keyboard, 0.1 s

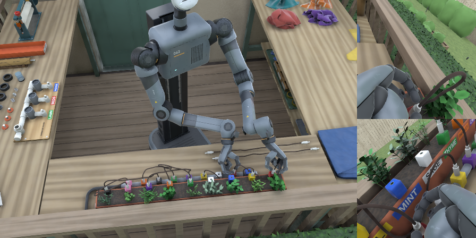R 237 1358 706, 58 52 -63, -81 25 -53, 5, tips 17 31 107, 25 61 109, 6 45 63, -14 43 57. L 401 1283 660, -33 53 -78, -94 -27 21, 6, tips 16 -31 107, 25 -62 110, 6 -45 63, -14 -43 56. Base. Camera 1412, -2 80 61, 100 3 0

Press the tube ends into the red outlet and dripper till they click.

R> r1 i1 z2 middle 0 -1 5 ring 0 -2 4 L> r1 z4 ring 0 1 1
